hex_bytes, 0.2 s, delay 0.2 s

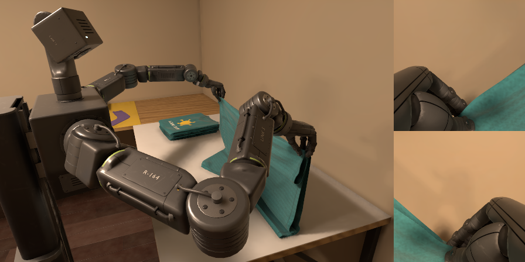R 273 316 622, 29 95 9, 91 -31 26, 0, tips 12 32 105, 18 44 106, 6 45 106, -11 39 103, -23 40 92. L 105 320 1232, 29 95 8, -92 30 -27, 0, tips 14 -32 105, 18 -45 106, 7 -44 106, -10 -39 102, -23 -40 92. Base. Camera 601, -2 37 93, 100 5 0

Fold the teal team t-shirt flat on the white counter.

80182E7D1800800800FFF8008008008008008008008008008008008008008008007FD7E87E5817804800FFF800800800800800800800800800800800800800800800800800800
